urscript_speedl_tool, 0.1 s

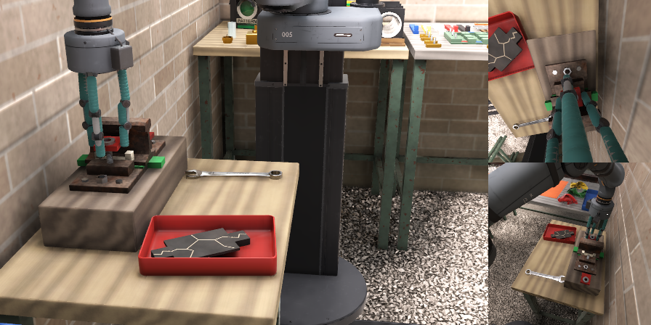R -256 365 1020, 0 100 1, -90 0 -44, 52. Base. Camera 521, 0 37 93, 100 1 0

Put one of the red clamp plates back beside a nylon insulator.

speedl(in_tool([0.004, -0.007, 0.015, 0.00, 0.00, 0.00]), a=5)
rq_move(168)
set_base([0.000, 0.000, 0.00])
